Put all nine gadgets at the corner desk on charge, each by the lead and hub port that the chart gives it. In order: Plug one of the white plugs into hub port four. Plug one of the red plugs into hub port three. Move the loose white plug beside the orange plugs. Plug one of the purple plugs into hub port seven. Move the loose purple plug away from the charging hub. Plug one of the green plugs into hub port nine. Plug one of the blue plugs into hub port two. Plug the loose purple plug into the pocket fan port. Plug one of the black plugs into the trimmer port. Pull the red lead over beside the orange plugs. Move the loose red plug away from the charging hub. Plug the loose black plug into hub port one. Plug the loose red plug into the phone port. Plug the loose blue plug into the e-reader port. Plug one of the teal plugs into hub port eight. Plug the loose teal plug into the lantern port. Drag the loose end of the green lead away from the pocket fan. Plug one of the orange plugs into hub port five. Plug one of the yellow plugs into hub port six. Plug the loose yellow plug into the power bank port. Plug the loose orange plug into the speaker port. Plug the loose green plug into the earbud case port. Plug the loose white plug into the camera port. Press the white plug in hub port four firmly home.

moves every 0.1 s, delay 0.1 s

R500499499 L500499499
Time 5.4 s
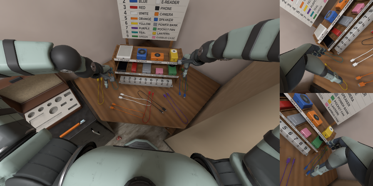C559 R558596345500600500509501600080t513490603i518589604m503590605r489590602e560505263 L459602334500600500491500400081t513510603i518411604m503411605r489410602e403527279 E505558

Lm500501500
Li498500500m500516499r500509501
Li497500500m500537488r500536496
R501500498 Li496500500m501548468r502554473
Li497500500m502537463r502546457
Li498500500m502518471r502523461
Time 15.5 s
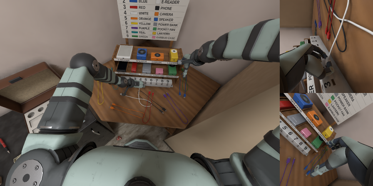C559 R557596345499600499509501600080t513490603i518589604m503590605r489590602e560505262 L500661366508580559401502511005t515473590i515448592m505462552r491463547e451562313 E505558

hold
hold
L498499498499499499500t501492496i501508496m500500501
L497499498499499498500t501489495i501510495
Li501511494
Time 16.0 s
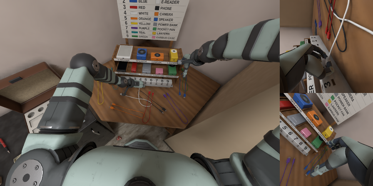C559 R557596345499600499509501600080t513490603i518589604m503590605r489590602e560505262 L500661366509580559401503511005t515473590i515448592m505462552r491463547e451562313 E505558

L499499499500500499500t501488494i502511494
L500499500
L500499501
L501499501
L501499501
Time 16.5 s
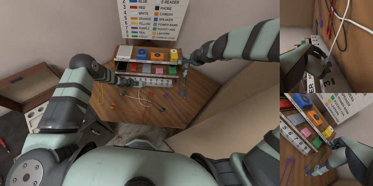C559 R557596345499600499509501600080t513490603i518589604m503590605r489590602e560505262 L499661366510580559401504511005t515473590i515448592m505462553r491463547e450563313 E505558

L501499501
L501500502500501500500
L501500502
L500499502500501500500t501487493i502513493
L500499502500501500500t502484492i503515492
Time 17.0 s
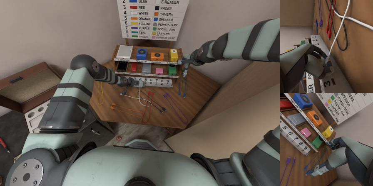C559 R557596345499600499509501600080t513490603i518589604m503590605r489590602e560505263 L500661367510581558401504512005t515473590i515448591m505462553r491463547e450564314 E505558

L499499502t502482490i504517490
Lt501479488i504519488
Lt502478486i505521486
Lt502476483i505523483
hold
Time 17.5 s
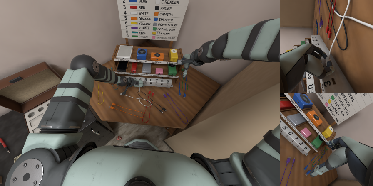C559 R557596345499600499509501600080t513490603i518589604m503590605r489590602e560505263 L500661367511581558401504512004t517472590i515448592m505462553r491463547e450564314 E505558

hold
hold
hold
hold
hold
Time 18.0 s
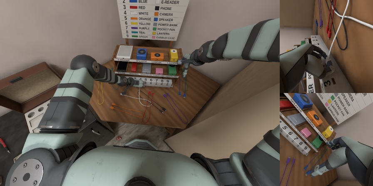C559 R557596345499600499509501600080t513490603i518589604m503590605r489590602e560505263 L500661367511581558401504512004t517472591i515448592m505462553r491463547e450564314 E505558

hold
hold
hold
hold
hold
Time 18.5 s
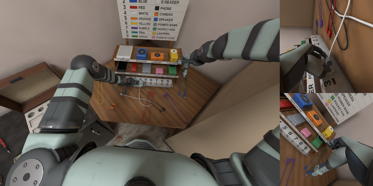C559 R557596345499600499509501600080t513490603i518589604m503590605r489590602e560505263 L500661368511581558401504512004t517472591i515448592m505462553r491463547e450564314 E505558

hold
L499500501501501503500
L499500503501502505500
L500499505501503506500
L500499508501503505500
L500499510
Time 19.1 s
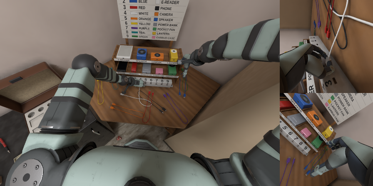C559 R557596345499600500509501600080t513490603i518589604m503590605r489590602e560505263 L500661368508581558401499515004t517472591i515448592m505462553r491463547e452563314 E505558

L499500511501502501500
L500499512
L500499510501501500500
L499499507
hold
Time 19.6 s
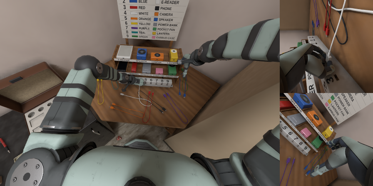C559 R558596345499600499509501600080t513490603i518589604m503590605r489590602e560505263 L501661371508581558402496519004t518472590i515448592m505462553r491463547e453565314 E505558

hold
hold
hold
Lt499477483
hold
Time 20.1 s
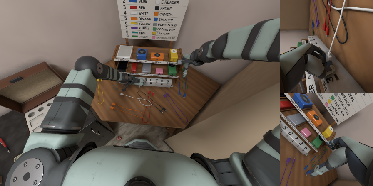C559 R557596345499600500509501600080t513490603i518589604m503590605r489590602e560505263 L501661372509581558402497519004t518472590i515448592m505462553r491463547e453565314 E505558

Lt499484490i503517490
L499498504501500499500t500496498i501505498
L499497504500500498500t501500500i500500501
Lt500501500i500499500
Lt500501500i500499500
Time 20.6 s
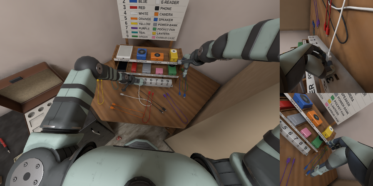C559 R557596345499600499509501600080t513490603i518589604m503590605r489590602e559505263 L501661372510581558402498519005t519472590i516448592m505462553r491463547e452566314 E505558

Lt500502500i500499499
L499499497499500500500t500505500i500496500
L498499489495500500500t498507501i499495500m500500502r500501503
L498500483491500500500t497504500i499496499m500501506r500501504
L498502482490500501500t496502500i499500499m500502506r500501504
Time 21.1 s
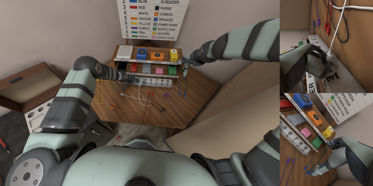C559 R557596345499600499509501600080t513490603i518589604m503590605r489590602e559505262 L500660371510582556402499519011t518477591i515443592m505462553r491464547e452565314 E505558

L498503486492500501500m500501506r500501505
L499502492m500500504
L499500497498500500500t499500500r500501504
hold
L500499499m500500501
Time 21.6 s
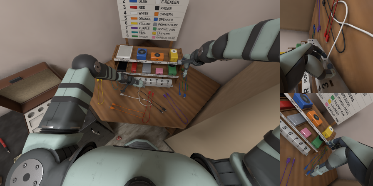C559 R557596345499600499509501600080t513490603i518589604m503590605r489590602e560505262 L499662365509588546402500519013t514479591i514443591m505464561r491465554e452563313 E505558

Lt500498500i500502501
L501499499501501500500t500495500i500504501
L501498499i500505500
L500498499500501500500i501505500
L500499499i501506500
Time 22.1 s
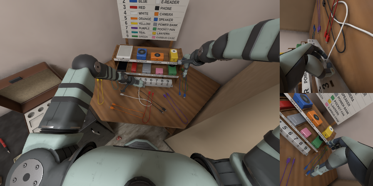C559 R557596345499600499509501600080t513490603i518589604m503590605r489590602e560505262 L500662365510588546402500520007t514474591i515447592m505464562r491466555e452563313 E505558

Lt500499500
Lt500498500i500505500
L500499499t500498500i500506500
Lt500497500i500504500
Lt501496498i501505497
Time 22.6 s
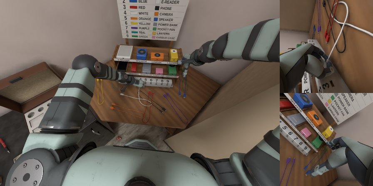C559 R557596345499600499509501600080t513490603i518589604m503590605r489590602e560505262 L500662365510588546402500520002t514473591i515453593m505464562r491466555e452564314 E505558

Lt501490495i502510494m500500498r500500498
Lt502485492i503514490m500500497
L500499500r500500498
L500499501m500500497r500500498
L501499504m500500497r500500498
